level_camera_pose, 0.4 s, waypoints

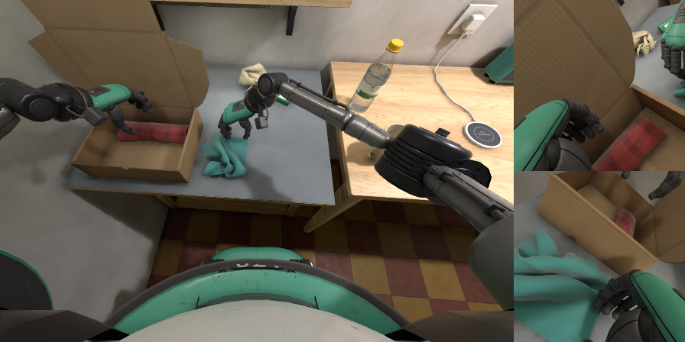R -66 517 395, 0 100 0, -99 0 11, 40, tips 15 20 124, 21 74 126, 4 74 126, -13 75 122, -27 77 110. L -317 407 364, 5 99 13, -34 14 -93, 58, tips 15 -10 124, 21 -83 125, 4 -84 125, -12 -84 121, -28 -86 109. Base. Head 0 55. Camera 543, 0 89 46, 100 0 0
R484629349500600500401500511040t500500500i500500500m500500500r500500500l500500500 L421602341505599513466514407058t500500500i500500500m500500500r500500500l500500500 B500500500 E500500

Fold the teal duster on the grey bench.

R484632349500600500401500511040t500501500 Li500500501
